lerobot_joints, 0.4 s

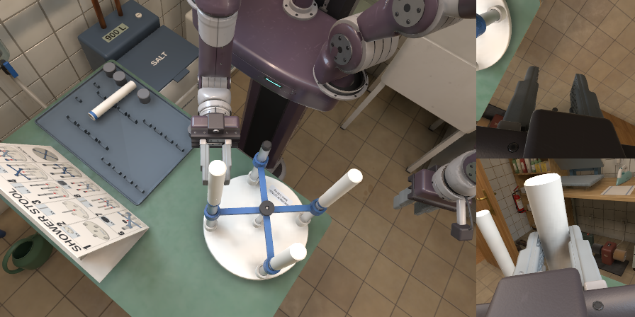R joints -40 14 64 97 0 -85 0, 432 125 406, 77 64 0, 64 -77 0, 29. L joints 65 24 4 128 0 25 137, 191 476 334, 0 0 -100, -38 93 0, 36. Torso joints 927. Base. Camera 617 243 968, -39 -18 -90, -60 79 10
{"right_j1.pos": -40.2, "right_j2.pos": 14.4, "right_j3.pos": 63.5, "right_j4.pos": 96.8, "right_j5.pos": 0.3, "right_j6.pos": -84.5, "right_j7.pos": 0.3, "right_grip.pos": 31, "left_j1.pos": 65.5, "left_j2.pos": 23.8, "left_j3.pos": 4.0, "left_j4.pos": 127.5, "left_j5.pos": 0.0, "left_j6.pos": 24.5, "left_j7.pos": 136.9, "left_grip.pos": 39, "t1.pos": 927.3, "forward.pos": 0.0, "left.pos": 0.0, "turn_left.pos": 0.0}

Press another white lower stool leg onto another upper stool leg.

{"right_j1.pos": -40.2, "right_j2.pos": 21.2, "right_j3.pos": 65.6, "right_j4.pos": 91.4, "right_j5.pos": 0.4, "right_j6.pos": -88.0, "right_j7.pos": 0.3, "right_grip.pos": 0, "left_j1.pos": 65.5, "left_j2.pos": 23.8, "left_j3.pos": 4.0, "left_j4.pos": 127.5, "left_j5.pos": 0.0, "left_j6.pos": 24.5, "left_j7.pos": 136.9, "left_grip.pos": 39, "t1.pos": 927.3, "forward.pos": 0.0, "left.pos": 0.0, "turn_left.pos": 0.0}
